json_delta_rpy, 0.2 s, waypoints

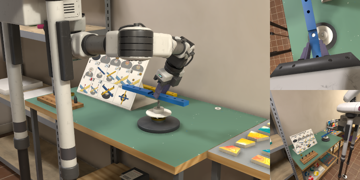R 561 -133 152, -1 49 -87, 100 3 0, 29. Base. Camera -483 -1117 603, 65 70 -29, 73 -68 -2

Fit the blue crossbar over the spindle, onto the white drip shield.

{"arm": {"position": {"x": 1.0, "y": 3.8, "z": 1.9}, "rotation": {"roll": 0.4, "pitch": -0.2, "yaw": -0.8}, "grip": 0.16}, "base": {"forward": -0.5, "left": 0.0, "turn_left": 0.0}}
